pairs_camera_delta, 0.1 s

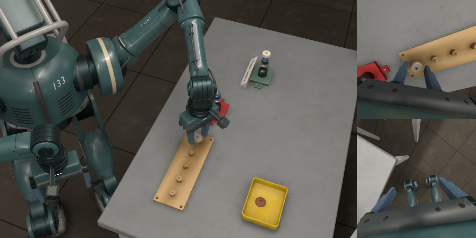R -296 184 1102, -1 65 76, -92 29 -25, 110. L 58 53 1286, -1 64 76, -81 44 -38, 41. Base. Camera 1046, 0 -65 -76

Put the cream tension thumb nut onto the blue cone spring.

R: position x=+0 y=+0 z=+0 | L: position x=+0 y=+0 z=-1 rotation rx=+0.0 ry=+0.2 rz=+0.2
